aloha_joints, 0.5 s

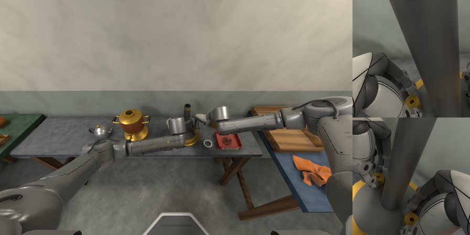R joints 68 53 -101 101 38 -20 72, 636 -116 53, -14 22 -96, 86 51 -1, 16, tips 16 36 134, 24 66 135, 7 70 136, -11 62 131. L joints 46 20 -70 97 9 -90 114, 636 -9 55, 13 -22 -97, -86 -50 0, 16, tips 16 -36 134, 25 -66 136, 6 -69 136, -11 -60 132. Torso joints 704. Base. Head 0 46. Camera 138 -2 684, 69 0 -72, 0 -100 0
[0.797, 0.356, -1.218, 1.694, 0.161, -1.577, 1.995, 0.15, 0.016, -0.036, 0.134, 0.025, -0.066, 0.136, 0.006, -0.069, 0.136, -0.011, -0.060, 0.132, 1.180, 0.924, -1.765, 1.767, 0.662, -0.353, 1.256, 0.15, 0.016, 0.036, 0.134, 0.024, 0.066, 0.135, 0.007, 0.070, 0.136, -0.011, 0.062, 0.131, 0.704, 0.000, 0.000, 0.000, 0.000, 0.800]

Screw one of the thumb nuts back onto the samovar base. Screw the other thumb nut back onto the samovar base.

[0.989, 0.655, -1.404, 1.718, 0.662, -0.724, 1.141, 0.01, 0.017, -0.049, 0.130, 0.023, -0.054, 0.132, 0.006, -0.062, 0.133, -0.011, -0.060, 0.132, 0.850, 0.728, -1.371, 1.896, 0.260, -1.373, 2.098, 0.00, 0.016, 0.049, 0.130, 0.024, 0.060, 0.133, 0.006, 0.061, 0.133, -0.011, 0.063, 0.131, 0.704, 0.000, 0.000, -0.001, 0.000, 0.800]
